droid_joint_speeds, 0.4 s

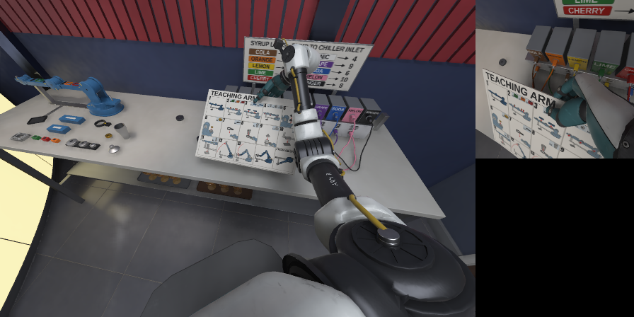R joints 56 34 75 52 -102 53, 605 -374 245, 2 76 -65, 78 -41 -46, 0, tips 19 41 123, 22 55 126, 4 49 125, -12 47 119, -27 48 108. Torso joints 353. Base. Head -25 48. Camera 80 -38 600, 58 -28 -76, -42 -91 1

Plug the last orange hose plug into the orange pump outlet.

[-0.27, 0.12, 0.50, 0.20, -0.04, 0.31, 1.00, -0.003, 0.001, 0.001, 0.000, -0.001, -0.002, 0.000, 0.000, 0.000, 0.000, 0.000, 0.000, 0.000, 0.000, 0.000, 0.000, 0.000, 0.000, 0.000, 0.00, 0.00]
